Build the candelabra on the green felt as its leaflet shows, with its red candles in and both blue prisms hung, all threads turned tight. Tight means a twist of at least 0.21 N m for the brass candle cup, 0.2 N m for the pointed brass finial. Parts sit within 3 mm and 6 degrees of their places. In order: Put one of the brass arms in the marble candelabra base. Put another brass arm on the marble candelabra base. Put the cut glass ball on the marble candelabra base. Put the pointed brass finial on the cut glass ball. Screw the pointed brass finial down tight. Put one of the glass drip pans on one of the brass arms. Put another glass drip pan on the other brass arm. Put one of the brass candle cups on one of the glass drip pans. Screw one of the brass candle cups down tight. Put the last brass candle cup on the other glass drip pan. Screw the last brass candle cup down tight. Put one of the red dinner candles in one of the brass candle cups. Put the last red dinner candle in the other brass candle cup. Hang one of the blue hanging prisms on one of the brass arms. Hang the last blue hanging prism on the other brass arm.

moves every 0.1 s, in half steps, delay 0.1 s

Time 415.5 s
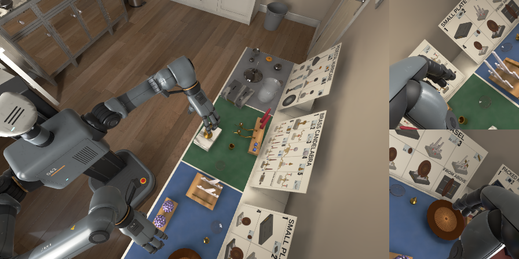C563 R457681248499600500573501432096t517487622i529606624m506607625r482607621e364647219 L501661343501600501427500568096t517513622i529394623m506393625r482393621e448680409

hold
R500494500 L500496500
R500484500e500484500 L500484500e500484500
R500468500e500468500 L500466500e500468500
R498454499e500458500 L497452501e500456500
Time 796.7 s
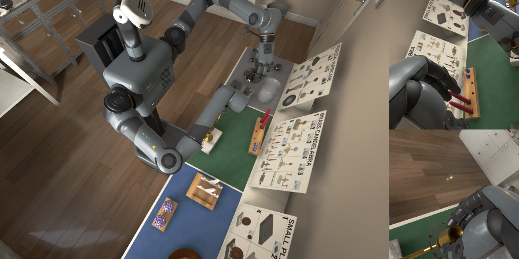C563 R529701383498600497498503600021t517527623i525565624m506565624r486543556e471661299 L572667417505600502494498600039t517481624i526426625m506425625r487460566e511625503

R497500501500602496500
R499500502500600496500
R499500502500602496500
R499500502500602496500
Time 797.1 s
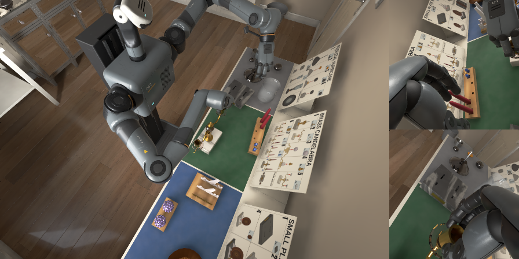C563 R529701384498600497567503574021t516527623i525565624m506566624r486543556e464660292 L572667417505600502494498600039t517481624i526426625m506425625r487460566e510625503

R499500502497602497500
R502500501497604497500
R502500501497604497500
R502500501497602497500e564500575
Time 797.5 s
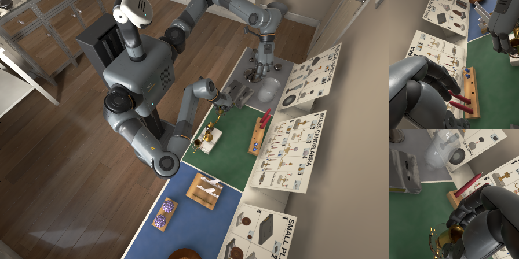C563 R529701384498600499600502506021t515528623i525565624m506566624r486543556e470664299 L572667417505600502494498600039t517481624i526426625m506425625r487460566e511625503

R500500500494602498500t503510498e566456574
R500500500494602498500e564420575
R501500498494602498500e556402578
R501500498496602498500e542392579 Le500502500
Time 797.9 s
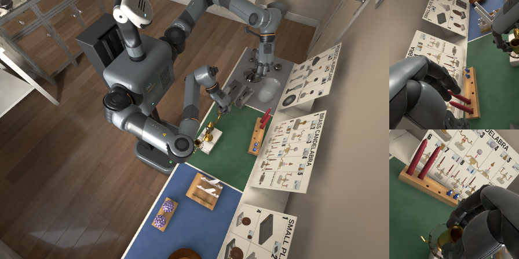C563 R529701384499600499576500435021t516527623i525565624m506566624r486543556e483657314 L573667417505600502494498600039t517481624i526426625m506425625r487460566e511625503

R501498498496596498500e529406575
R500496500496562498500e515444552
hold
R498498499
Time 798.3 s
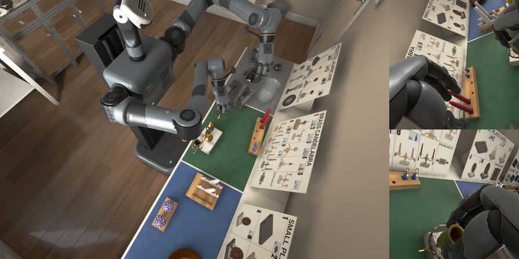C563 R530701384499600498523498403021t517528623i525565624m506566624r486543556e490639328 L573668417505600502494498600039t517481624i526426625m506425625r487460566e511626503

hold
hold
R500500500499484502500t501506499i500497500m500497499e495474496
R500500500499462502500t500501500i500499500m500499500e488446488
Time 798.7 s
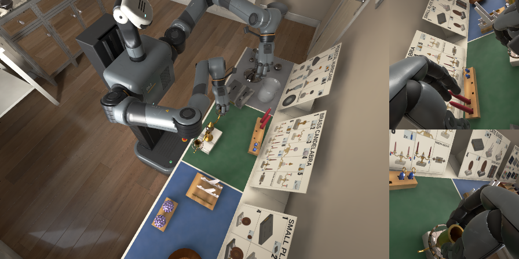C563 R530701384499600497521498402021t517527623i525565624m506566624r486543556e490639329 L572667417505600502494498600039t517481624i526426625m506425625r487460566e511626503

R500500500501434503500t500499500i500501500m500501500e478448469
R498500499503410503500t500499500i500502500m500502500
R498500499503398503500t500498500i500502500m500502500
R498500499501398503500t499498500i500502500m500502500e453484421
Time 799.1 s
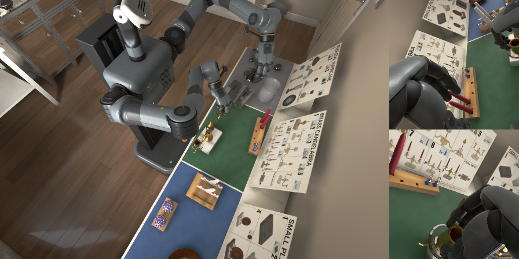C563 R530701384498600497563499423025t517526624i525567625m506567625r486543556e485629322 L572667417505600502494498600039t517481624i526426625m506425625r487460566e511626503

R498498499501398503500
R498498499501396503500i500502500r500500501e440496422
R498500499503396503500t500499500m500501500r500499505
R499500497503400503500m500501500
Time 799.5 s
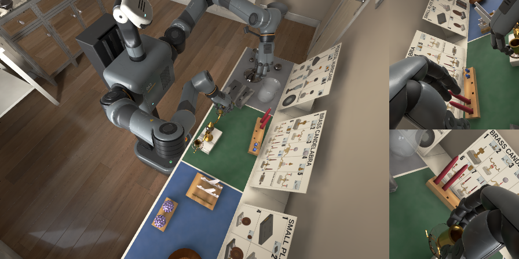C563 R529701384498600497599501490028t517524624i525569625m506569625r486543556e474627305 L572667417505600502494498600039t517481624i526426625m506425625r487460566e510625503

R500500496503406503500i500501500m500501500r500499505e454490461
R502500496502412505500r500499505
R503498497503420503500r500499505
R503498499503428503500r500499504
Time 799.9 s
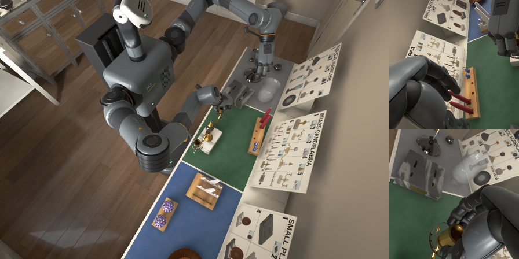C563 R529701384498600496581504559030t517523624i526570625m506570625r487542562e465625297 L572667417505600502494498600039t517481624i526426625m506425625r487460566e511625503

R503500497501434503500
R503498499501430503500e518560493
R500500500501420503500e527612488
R499500497502412505500
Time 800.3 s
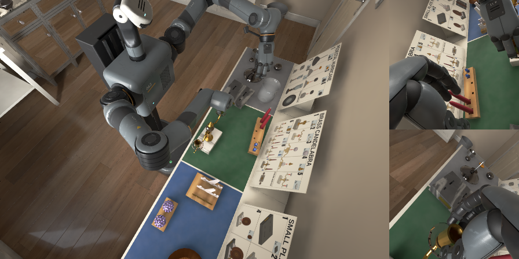C563 R529701384499600497540503592030t517523624i526570625m506570625r487541566e466627297 L572667417505600502494498600039t517481624i526426625m506425625r487460566e511625503

R501500498500406504500
R502500501500400504500
R501500503500396504500
R500500500500404504500
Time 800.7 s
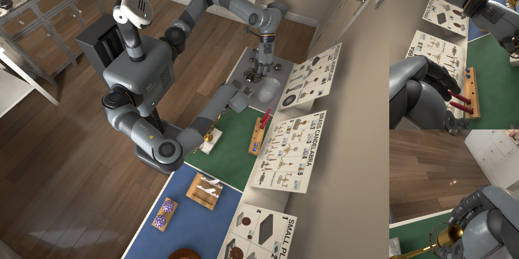C563 R529701383499600498472502596030t517523624i526570625m506570625r487541566e476644303 L572667417505600502494498600039t517481624i526426625m506425625r487460566e511625503

R501502498498442504500e535508550
R501500498
hold
hold
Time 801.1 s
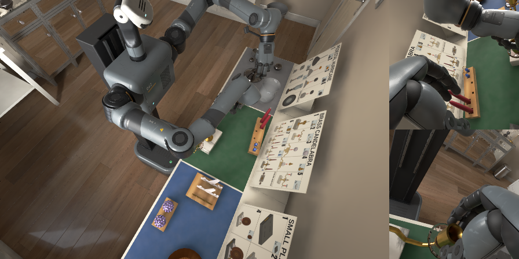C563 R530701383498600498433500574030t517523624i526570625m506570625r487541566e483647313 L573667417505600502494498600039t517481624i526426625m506425625r487460566e510625503

hold
Rt500501500i500499500m500499500
R500500500500506500500t500505500i500495500m500495500
R498500499500516500500
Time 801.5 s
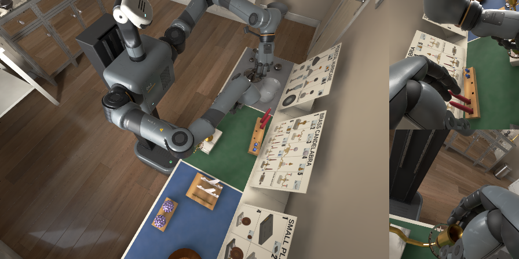C563 R530701383498600497433501574030t517523624i526570625m506570625r487541566e483647313 L573667417505600502494498600039t517481624i526426625m506425625r487460566e511625503

R498500499501532498500t500505500i499495500m500495500
R498500499499550497500t500499500i500499500m500495500e473490460
R498500499499572497500t501504499i500498499m500499499
R498500499499590497500t502509498i500496499m500497499r500500498e449466441
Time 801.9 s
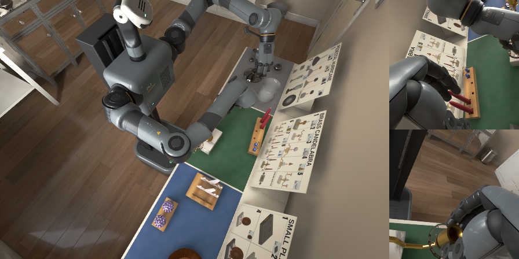C563 R529701383498600497452502588024t516526624i525566625m506565625r487541566e480646307 L573667417505600502494498600039t517481624i526426625m506425625r487460566e511625503

R498502499499600497500t502514497i500494499m500497498r500500497
R498500499500600496500m500496498
R497500501500590496500i499493498m500494498r500500497e457428477
R499500502500580496500r500500497
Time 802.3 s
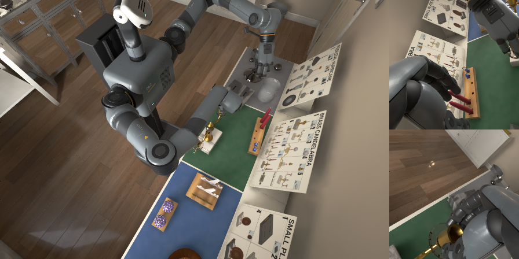C563 R529701383498600497521504598022t516528623i525566625m506566624r487541564e469637296 L572667417505600502494498600039t517481624i526426625m506425625r487460566e511625503

R499500502500576496500t503512497e480484487
R497500503502578496500r500500497e490550478
R499500502502582496500e505566489
R500500500500590496500
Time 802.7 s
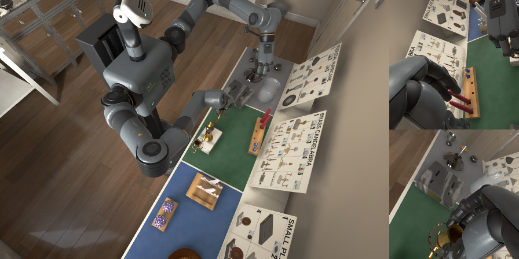C563 R529701384497600497572504569021t516527624i525565625m506565624r487541561e464634293 L572667417505600502494498600039t517481624i526426625m506425625r487460566e511625503

R501500503497598497500r500501498
R501498503497600497500
R502498501498600495500
R502498501496602494500r500501499e564492573
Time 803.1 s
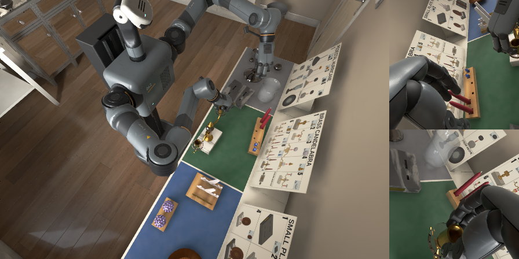C563 R529701384497600498600503506021t516527624i525566625m506565624r487541558e472641298 L572667417505600502494498600039t517481624i526426625m506425625r487460566e511625503

R501498503495602496500e563480586
R503500503496600498500e553452595
R501500503496600498500e540424600
R502498501497600497500e526408607
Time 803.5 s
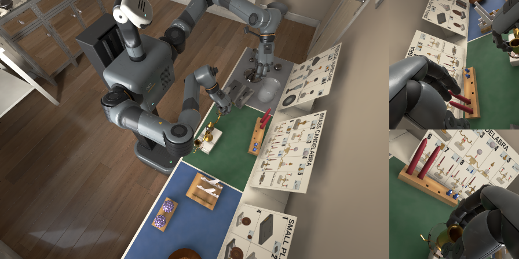C563 R529701384498600499577501436021t516527624i525565625m506565624r486542557e484637315 L572667417505600503494498600039t517481624i526426625m506425625r487460566e511625503

R502498501497596497500e513412608
R500496500496564498500e503446573
hold
R502498501500504500500
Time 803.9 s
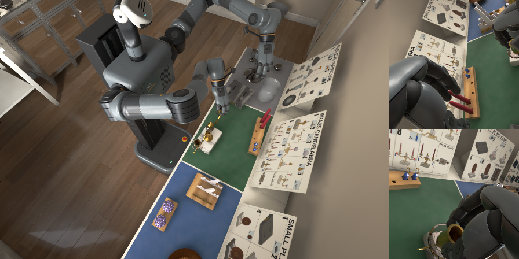C563 R529701384499600497523498403021t516528623i525566625m506565625r486542557e487620334 L572667418505600502494498600039t517481624i526426625m506425625r487460566e511626503

hold
hold
R499498502499482502500t502508498i500496499m500496498
R499500502499462502500t500502500i500499500m500499500
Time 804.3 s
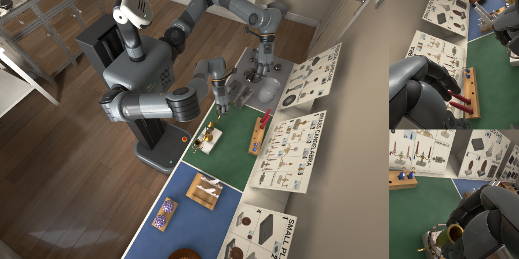C563 R530701384499600497521498402021t516528623i525566625m506565625r486542557e487620335 L572667417505600502494498600039t517481624i526426625m506425625r487460566e511626503

R500498500501434503500t500499500i500501500m500501500e482480462
R500498500501410503500t499498500i500501500m500501500
R500498500501398503500t500498500i500502500m500502500
R498500499503396503500t500498500i500503500m500502500e454488419
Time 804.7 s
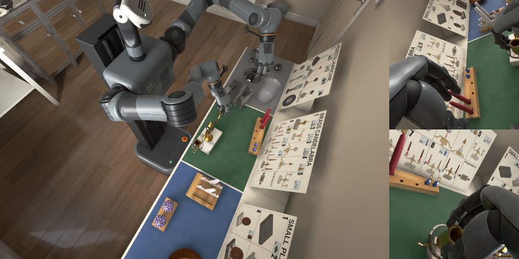C563 R530701384498600497563499423025t516525624i525567625m506567625r486542557e483617327 L572667417505600502494498600039t517481624i526426625m506425625r487460566e511625503

R496502498503398503500t500497500m500503500
R496500498501398503500
R496500498503396503500t500499500i500501500r500499504e445506426
R499502497502398505500r500499505
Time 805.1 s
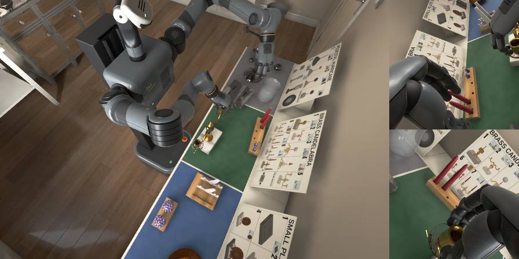C563 R529701384499600497599501490030t516523624i526570625m506570625r486542557e473616310 L572667417505600502494498600039t517481624i526426625m506425625r487460566e510625503

R500500496503406503500t501500500r500499505
R499500497503414503500r500499505e471468496
R501500498503426503500r500499505
R505498498501440503500
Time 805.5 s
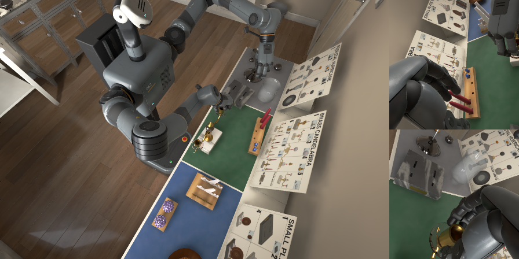C563 R528701384498600497581503558031t517523624i526570625m506570625r487541563e465613302 L572667417505600502494498600039t517481624i526426625m506425625r487460566e510625503

R505498498502450501500e506498507
R503500499502452501500e511554470
R499502497499444502500e518600453
R500500496498430504500e525624461
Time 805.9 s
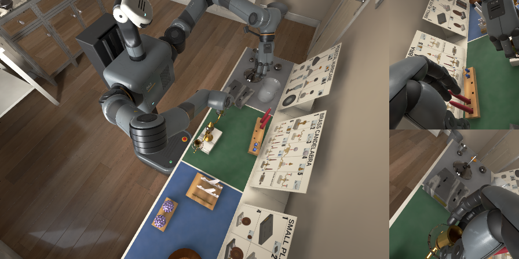C563 R529701384499600498551503586031t517523624i526570625m506570625r487540567e465613303 L572667418505600502494498600039t517481624i526426625m506425625r487460566e510625503

R499500497500418504500
R500500500500406504500
R501500503500400504500
R502500501500396504500e561544565
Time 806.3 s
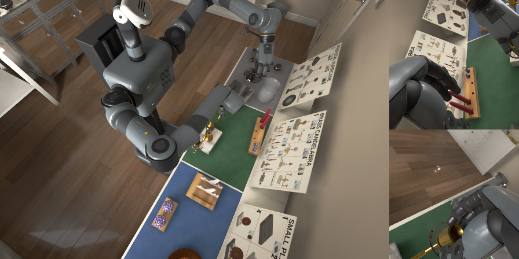C563 R529701383498600497494503600031t517523624i526570625m506570625r487540567e472636300 L572667417505600502494498600039t517481624i526426625m506425625r487460566e511625503

R502500501500400504500
R500500500501436503500
R500500500499476502500
hold
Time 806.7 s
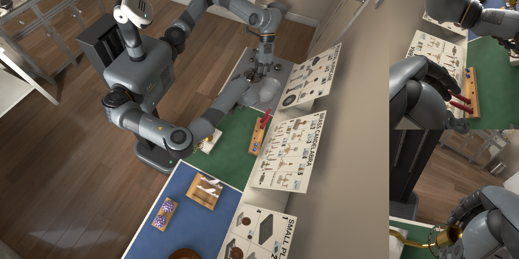C563 R530701383498600499434499575031t517523624i526570625m506570625r487540567e483644312 L573668417505600502494498600039t517481624i526426625m506425625r487460566e510625503

hold
R498502499498500499500
R500502500
R500500500498502499500t500506500i499494500m500494500
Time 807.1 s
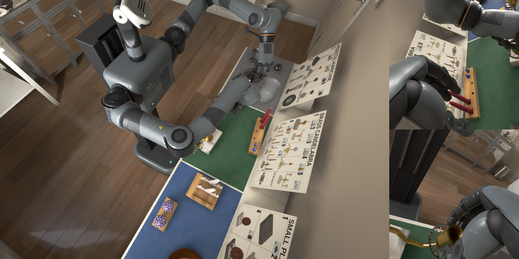C563 R529701383498600498433500574031t517523624i526570625m506570625r487540567e483644313 L572667417505600502494498600039t517481624i526426625m506425625r487460566e511625503

R500500500498508499500
R500500500500522500500i499494500m500494500e489490485
R500500500501540498500t500501499i500498499m500499499
R498500499499558497500t501506499i500497499m500497499r500500499
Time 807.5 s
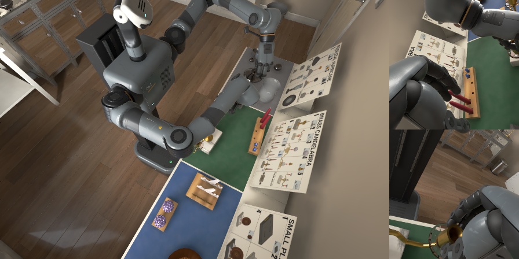C563 R529701383498600497439501579023t516526624i525566625m506566625r487540567e482643311 L572667417505600502494498600039t517481624i526426625m506425625r487460566e511625503

R498500499499580497500t502511497i500495498m500496498r500500497e456472446
R498498499500594496500t502513497i500494499m500495498
R498498499500598496500m500495498r500500497e445438457
R497500501500590496500t502512497i499493498m500494498r500500497
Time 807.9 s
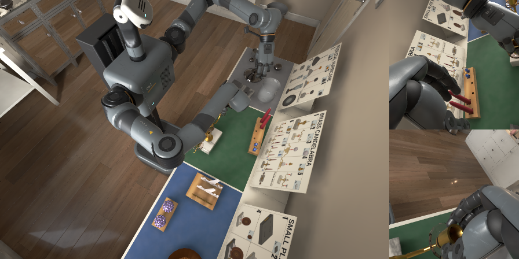C563 R529701383498600497491503600022t516527623i525566625m506565625r487540564e473637301 L573667417505600502494498600039t517481624i526426625m506425625r487460566e511625503

R499498502500572496500r500500497e467414501
R499498502501556498500r500500497e478400525
R500498500501552498500e482390547
R500498500499552497500m500495498r500501497
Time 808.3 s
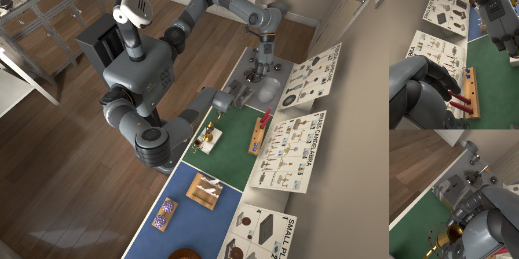C563 R529701383498600497545503589021t516527623i525565624m506564624r487540561e466619300 L572667417505600502494498600039t517481624i526426625m506425625r487460566e511625503

R497498501499550497500
R497500501501550498500
R500498500501550498500r500501499
R500498500499560497500
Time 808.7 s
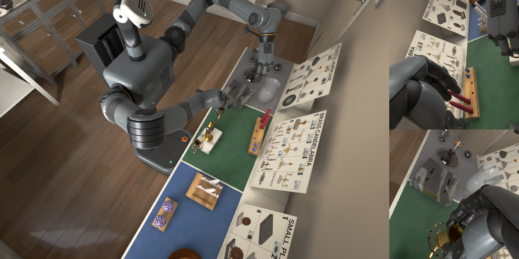C563 R529701384498600497575504566021t516527623i525565624m506564624r487541558e464608306 L572667418505600502494498600039t517481624i526426625m506425625r487460566e511625503

R499498502499580497500e524522506
R501500503500594496500
R501498503500600496500e546498555
R501498503499600497500
